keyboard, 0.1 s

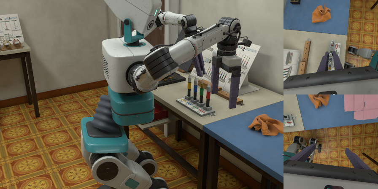R 288 475 1092, 0 100 0, 25 0 -97, 128. L 284 528 1526, 24 94 -25, -72 0 -69, 18. Base. Camera 718, -1 39 92, 100 2 0

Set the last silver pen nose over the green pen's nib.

L> d1 f7 s1 x18
